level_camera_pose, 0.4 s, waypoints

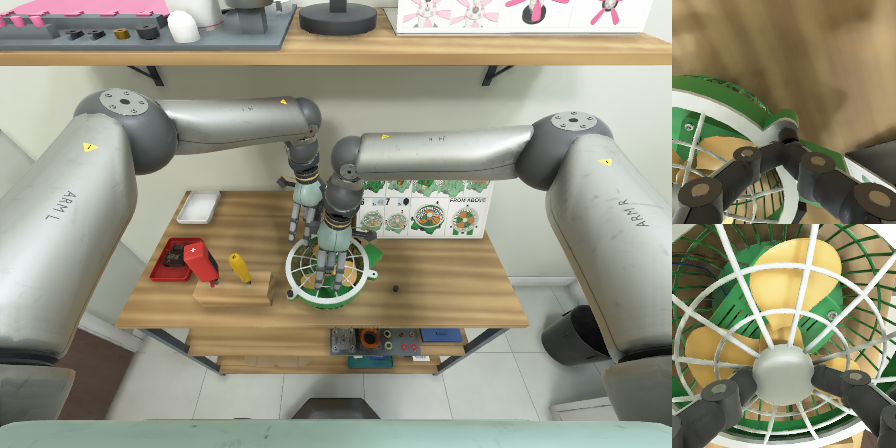R -21 575 363, -16 99 -4, 0 -4 -100, 32, tips 0 -26 144, 23 78 145, 0 24 145, -23 78 145. L -57 563 484, 9 99 -9, 46 4 89, 0, tips 0 7 144, 23 -92 138, 0 -5 147, -23 -92 138. Base. Head 0 50. Camera 696, 0 77 64, 100 0 0
R495644341484599496500496400032t500500500i500500500m500500500r500500500 L486641371509599491546504589000t500500500i500500500m500500500r500500500 B500500500 E500500

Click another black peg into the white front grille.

R495647340485599496500496400017t500531487m500453474r500501499 L486643371509599491546504589000t500484492i500504502m500528483r500504502
